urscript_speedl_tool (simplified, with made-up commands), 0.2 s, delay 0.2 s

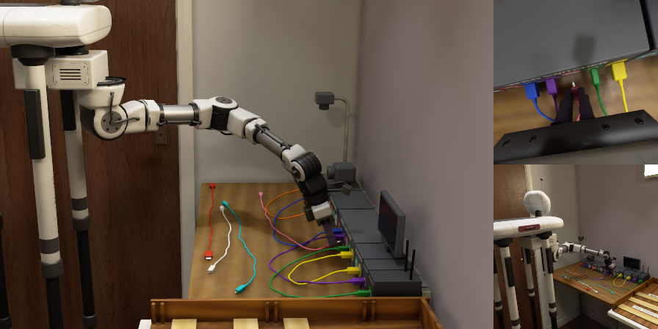R 240 679 1577, 35 94 1, 3 0 -100, 12. Base. Camera 728, 0 28 96, 100 -1 0

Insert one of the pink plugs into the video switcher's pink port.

speedl(in_tool([0.014, 0.001, -0.007, -0.01, -0.65, 0.01]), a=5)
rq_move(255)
set_base([0.000, 0.000, 0.00])
